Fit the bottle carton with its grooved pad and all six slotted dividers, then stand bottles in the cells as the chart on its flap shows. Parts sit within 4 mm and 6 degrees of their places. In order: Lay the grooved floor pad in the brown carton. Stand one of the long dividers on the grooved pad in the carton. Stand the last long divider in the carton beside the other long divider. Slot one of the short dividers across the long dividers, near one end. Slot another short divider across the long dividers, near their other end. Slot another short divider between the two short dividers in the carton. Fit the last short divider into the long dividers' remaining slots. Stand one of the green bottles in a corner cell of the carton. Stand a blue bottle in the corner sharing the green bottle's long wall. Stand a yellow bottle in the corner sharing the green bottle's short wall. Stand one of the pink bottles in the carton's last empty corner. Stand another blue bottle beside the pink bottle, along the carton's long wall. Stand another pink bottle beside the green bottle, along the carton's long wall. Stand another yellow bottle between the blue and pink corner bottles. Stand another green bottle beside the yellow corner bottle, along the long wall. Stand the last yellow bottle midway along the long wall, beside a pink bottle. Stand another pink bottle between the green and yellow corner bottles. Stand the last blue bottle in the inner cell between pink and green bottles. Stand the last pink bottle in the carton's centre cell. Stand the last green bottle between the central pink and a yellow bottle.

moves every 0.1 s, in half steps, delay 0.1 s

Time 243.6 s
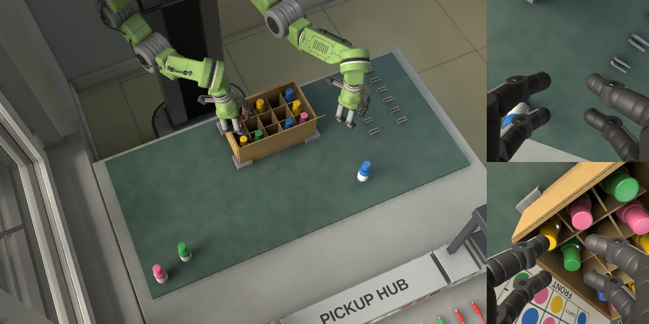C562 R482868478526597497525496597030t519477647i518523647m482523647r482476647e418843529 L571874483510599492565499576030t518523647i518477647m482476647r482524647e519831549

R438476421495536493500 L515500419487534488500
R437486420496536495500 L515498419485534491500e513480462
R439494419496536495500 L515498419485532491500
R441500418494534496500 L515498420485532491500
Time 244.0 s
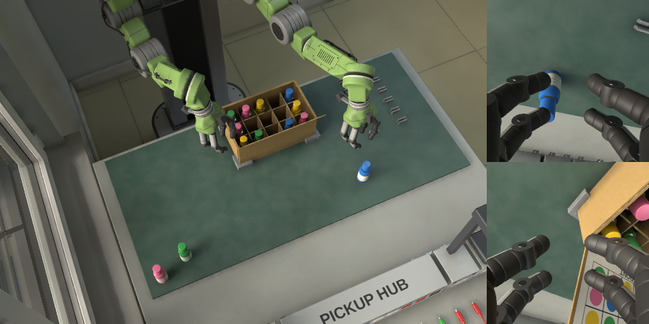C562 R469864459528595488550496587030t519477647i518523647m482523647r482476647e416843524 L575875465513597481582500558030t518523647i518477647m482476647r482524647e523828540

R441504418494534496500 L514500432486528493500
R441506418495536498500 L510500444487522494500
R441508418493536499500 L507498463490516497500
R441510418492536497500 L504498479495510498500
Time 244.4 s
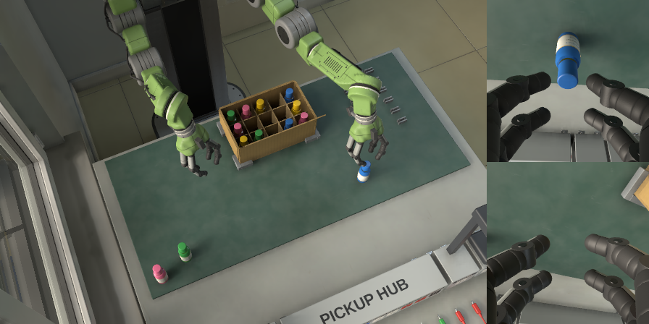C562 R457865440526594477571497571030t519477647i518523647m482523647r482476647e414844517 L578875450513595471591500541030t518523647i518477647m482476647r482524647e526824533

R441510418492536497500
R445510417492536497500
R447510416493536499500 L498498501
R449510415491536499500
